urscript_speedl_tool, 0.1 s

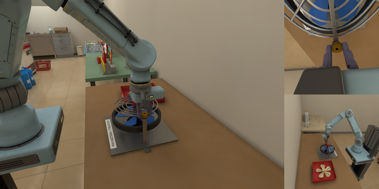R -8 288 474, 0 100 0, 93 0 36, 25. Base. Camera 429, -1 41 91, 100 2 0

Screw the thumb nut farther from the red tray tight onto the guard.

speedl(in_tool([0.022, 0.006, 0.000, 0.00, 0.00, 2.03]), a=5)
rq_move(198)
set_base([0.000, 0.000, 0.00])
